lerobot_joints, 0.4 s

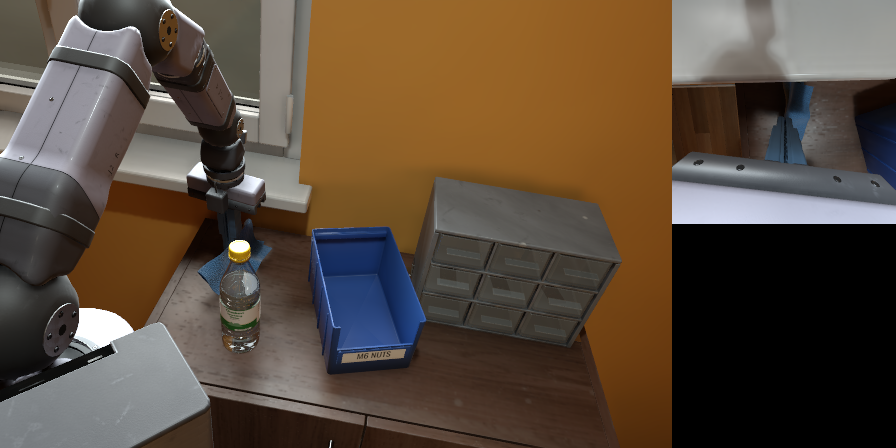R joints 50 47 96 -1 32 6, 368 -368 54, 6 -8 -99, -82 -58 0, 2. Torso joints 852. Camera -328 -14 738, 59 -52 -62, -59 -80 10
{"j1.pos": 49.8, "j2.pos": 46.7, "j3.pos": 95.8, "j4.pos": -0.9, "j5.pos": 31.8, "j6.pos": 5.6, "grip.pos": 1, "t1.pos": 851.8}

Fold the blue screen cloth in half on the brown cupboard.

{"j1.pos": 56.0, "j2.pos": 38.6, "j3.pos": 99.0, "j4.pos": 5.4, "j5.pos": 37.5, "j6.pos": -9.7, "grip.pos": 0, "t1.pos": 851.8}
